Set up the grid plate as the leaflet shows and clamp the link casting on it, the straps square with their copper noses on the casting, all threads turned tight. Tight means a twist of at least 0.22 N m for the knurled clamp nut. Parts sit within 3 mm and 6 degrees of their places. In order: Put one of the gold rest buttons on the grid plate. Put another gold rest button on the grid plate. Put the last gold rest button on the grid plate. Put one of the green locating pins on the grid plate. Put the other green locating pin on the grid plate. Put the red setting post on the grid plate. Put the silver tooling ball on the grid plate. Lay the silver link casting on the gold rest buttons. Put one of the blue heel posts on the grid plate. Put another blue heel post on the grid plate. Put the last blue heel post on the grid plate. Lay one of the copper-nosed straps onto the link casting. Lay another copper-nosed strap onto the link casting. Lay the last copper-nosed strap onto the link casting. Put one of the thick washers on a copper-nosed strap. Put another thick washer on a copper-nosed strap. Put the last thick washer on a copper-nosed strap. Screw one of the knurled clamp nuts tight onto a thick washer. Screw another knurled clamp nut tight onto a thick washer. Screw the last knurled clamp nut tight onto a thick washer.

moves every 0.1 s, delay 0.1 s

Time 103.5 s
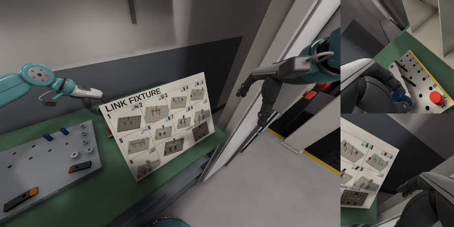C544 R555550308500600500504500600096t515488623i521606624m504606625e621526267 L425588345499600500421499439012t515468624i522440626m504441625e375547268

L540519502
L525532501500501500500
L512534500e504510503
L503528500e501507500
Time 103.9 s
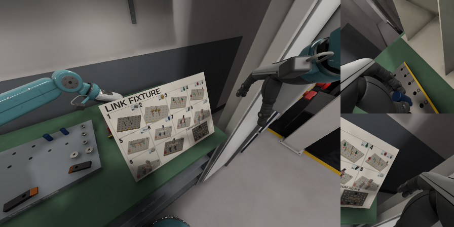C544 R555550308500600500504500600096t515488623i521606624m504606625e621526267 L442596346500600499419499441012t515468624i522440626m504441625e380551275

L500516500
L500507499
L500501500
hold
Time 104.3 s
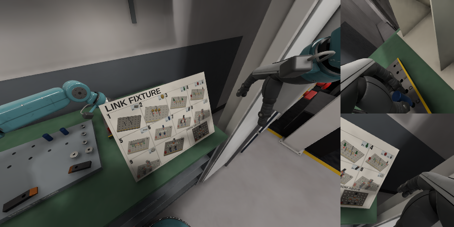C544 R555550308500600500504500600096t515488623i521606624m504606625e621526267 L443604345500600499419500442012t515468624i522440626m504441625e381553275

hold
Lt503489497i499509497m500502499
hold
L500501499
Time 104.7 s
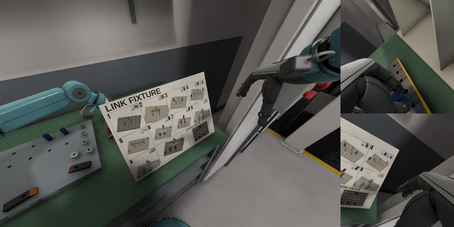C544 R555550308500600500504500600096t515488623i521606624m504606625e621526267 L443604345500600500419500442013t516468624i522440626m504441625e381553275

L499504499
L499506499
L500506500
L500508500
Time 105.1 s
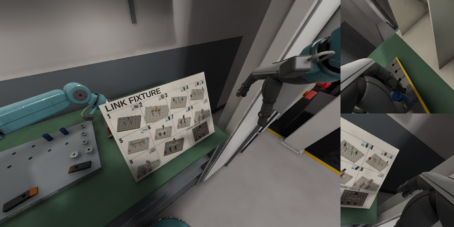C544 R555550308500600500504500600096t515488623i521606624m504606625e621526267 L443605345500600500419500442013t516468624i521440626m504442625e381554275

L500510500
L500507500
hold
hold
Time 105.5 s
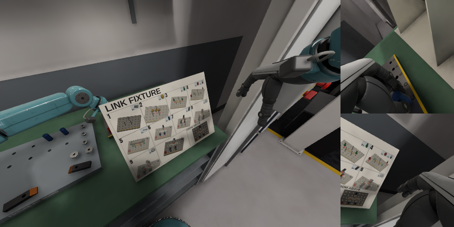C544 R555550308500600500504500600096t515488623i521606624m504606625e621526267 L443608345500600500419500441013t516468624i521440626m504442625e381555275

Lt501494499i499505499m500501500
Lt501500500i500501500m500501500
Lt500501500i500499500m500499500
L500501500t500501500i500498500m500498500
Lt500502500i500498500m500497500
Lt500502500i500497500m500496500
Lt500507499i500492499m500492500
Lt499505499i500493499m500492500
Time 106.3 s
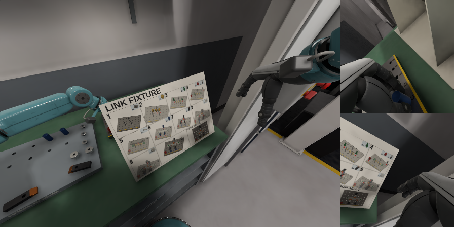C544 R555550308500600500504500600096t515488623i521606624m504606625e621526267 L443609345500600500419500442020t516472625i521436626m504438625e381555275

Lt499503500
hold
L500493500
L500480500
